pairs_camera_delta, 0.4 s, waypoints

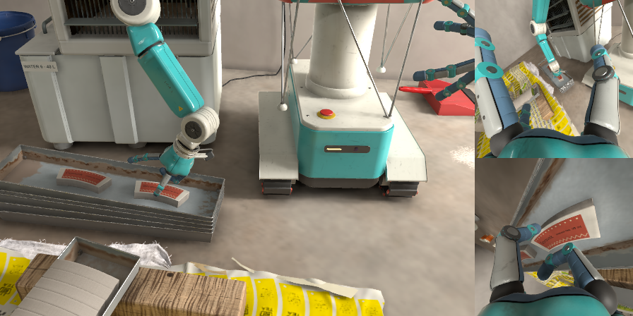R -189 64 1100, -50 66 57, -21 54 -81, 56, tips 0 -35 123, -17 0 79, 0 35 124, -96 0 108. L 317 -178 712, -83 -13 55, 47 -70 54, 126, tips 0 73 123, 96 0 108, 0 -73 123, -96 0 108. Camera 767, 0 -83 -55

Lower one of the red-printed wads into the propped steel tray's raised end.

R: position x=-7 y=+16 z=+15 rotation rx=-0.1 ry=-0.1 rz=-0.1 grip=-1 thumb thumb_x=+0 thumb_y=+0 thumb_z=+0 index index_x=+0 index_y=+0 index_z=+0 middle middle_x=+0 middle_y=+0 middle_z=+0 ring ring_x=+0 ring_y=+0 ring_z=+0 | L: position x=+0 y=+0 z=+0 rotation rx=-0.1 ry=+0.0 rz=+0.0 thumb thumb_x=+0 thumb_y=+0 thumb_z=+0 index index_x=+0 index_y=+0 index_z=+0 ring ring_x=+0 ring_y=+0 ring_z=+0
